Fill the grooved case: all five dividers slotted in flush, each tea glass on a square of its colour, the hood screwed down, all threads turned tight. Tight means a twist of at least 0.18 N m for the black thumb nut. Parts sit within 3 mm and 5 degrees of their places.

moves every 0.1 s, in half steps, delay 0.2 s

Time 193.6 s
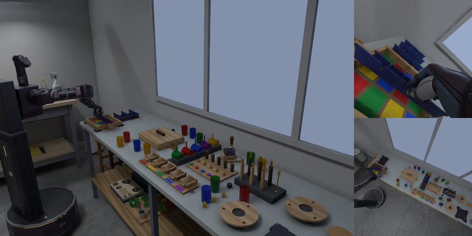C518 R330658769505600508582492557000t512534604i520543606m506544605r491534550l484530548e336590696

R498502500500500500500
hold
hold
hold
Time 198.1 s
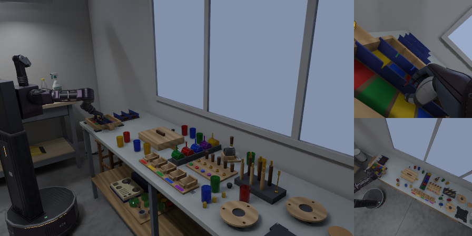C518 R330669770504600507582492557020t512523604i520556605m505556605r491534554l482533550e336595699

R523440531500500498500e497466506
R542466555500498498500e493478527
R558492575498498498500e489494547
R563504582e483502560
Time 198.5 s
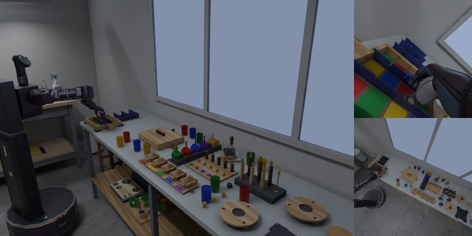C518 R332659772505600507582492557020t512523604i520555605m505556605r491534555l482533550e336590698

R563508582498498498500
R563506580
R561506579
R560508577500498496500
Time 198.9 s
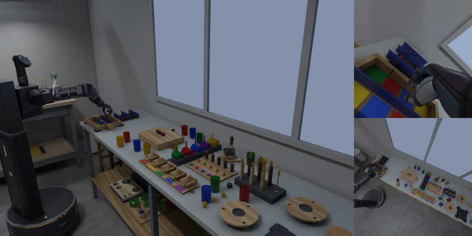C518 R347659790505600506581492558020t512523604i520555605m505556605r491534555l482533550e331590713

R549508564
R535506546
R519502526500500498500
hold
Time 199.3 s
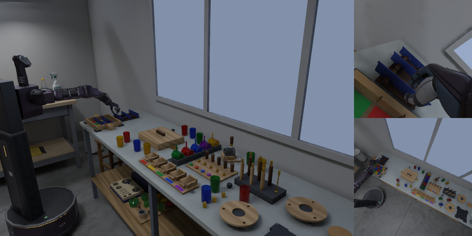C518 R358660805507600505580492559020t512523604i520555605m505556605r491534555l482533550e325597726

R500500502
hold
hold
hold
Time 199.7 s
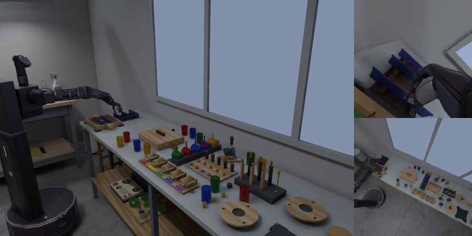C518 R360661807507600505580491559020t512523604i520555605m505556605r491534555l482533550e323598728

R496506496500498500500
R495514493e500498498
R497522494500498500500e500508502
R496524498500498500500e497514506
